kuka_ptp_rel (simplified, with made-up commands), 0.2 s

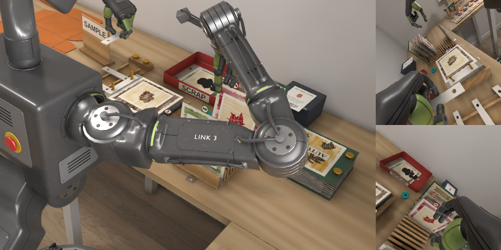R joints 114 70 -78 128 89 -94 58, 388 -262 1022, -7 1 -100, 100 -1 -7, 30, tips 15 25 124, 24 69 125, 7 70 125, -10 40 66, -21 40 60. L joints 110 50 -99 93 131 -70 -52, 468 159 964, 0 -1 -100, 1 100 -1, 9, tips 18 -30 107, 18 -62 108, 7 -45 63, -10 -43 56, -22 -42 51. Torso joints 301. Base. Camera -455 -715 1632, 66 43 -62, 59 -80 7

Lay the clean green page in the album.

R: PTP_REL {A1 -0.61, A2 -0.57, A3 -0.51, A4 -1.11, A5 -0.62, A6 0.48, A7 -0.54}
L: PTP_REL {A1 -0.62, A2 -0.90, A3 -0.08, A4 -1.67, A5 0.22, A6 -0.30, A7 -0.78}
L: GRIP(0.0)
SET_base({forward -45.4, left 0.7, turn_left 0.00})
